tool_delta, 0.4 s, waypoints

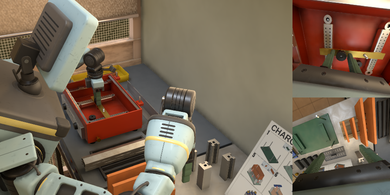R 88 701 776, 0 100 0, -37 0 93, 110. L -217 871 1386, 0 100 -1, 32 -1 -95, 41. Base. Camera 943, 0 53 85, 100 0 0

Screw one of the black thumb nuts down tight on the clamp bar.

R500500500 L500500499500501436500 B500500500
